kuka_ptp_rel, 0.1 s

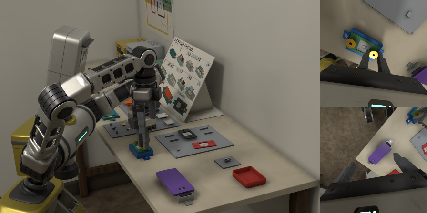R joints 153 21 -121 79 -34 102 -133, 386 -117 235, 0 0 -100, 0 100 0, 110. L joints 113 41 -85 127 116 -95 -41, 296 118 41, 0 0 -100, 78 -63 0, 23. Torso joints 221. Base. Camera 812 -1578 873, -24 90 -36, 97 24 -5

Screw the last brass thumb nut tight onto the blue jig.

R: PTP_REL {A1 0.00, A2 -0.01, A3 0.00, A4 -0.05, A5 0.00, A6 0.03, A7 -0.02}
L: PTP_REL {A1 -1.50, A2 -0.18, A3 1.62, A4 -0.04, A5 -0.47, A6 -1.10, A7 -11.27}
L: GRIP(0.0)
